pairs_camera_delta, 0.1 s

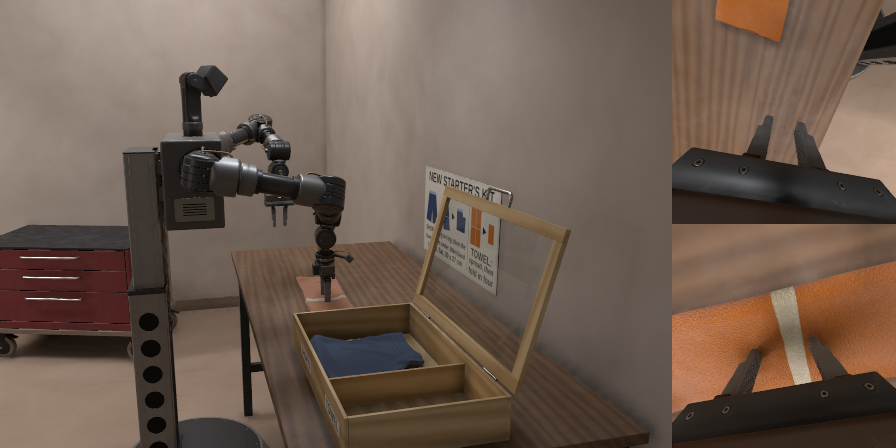R -36 247 2118, 0 98 22, 19 21 -96, 67. L -222 -3 2403, 1 98 21, -97 6 -23, 31. Base. Camera 717, -1 -98 -22

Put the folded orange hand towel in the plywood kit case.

R: position x=+0 y=+4 z=+1 grip=-3 | L: position x=+0 y=+0 z=+0 | base forward=+0 left=+0 turn_left=+0.0
